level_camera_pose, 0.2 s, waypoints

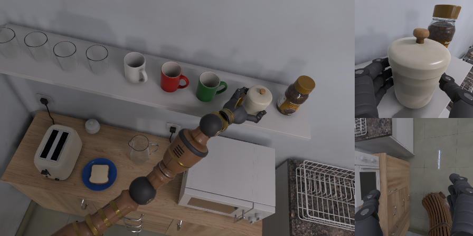R 337 1062 -256, 33 91 24, -10 29 -95, 126, tips 0 -75 145, 23 74 147, 0 74 147, -23 74 147. L 380 803 562, 78 23 59, 60 0 -80, 78, tips 0 52 145, 23 -44 147, 0 -44 146, -23 -44 147. Camera 1574, 10 86 51, 99 -12 0
R584765186533591524490529405126t500500500i500500500m500500500r500500500 L595701390578523559560500420078t500500500i500500500m500500500r500500500

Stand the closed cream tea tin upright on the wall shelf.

R584765186533591524490528405126 L595702391577524558560500420063t500477499i500513499m500512499r500513499
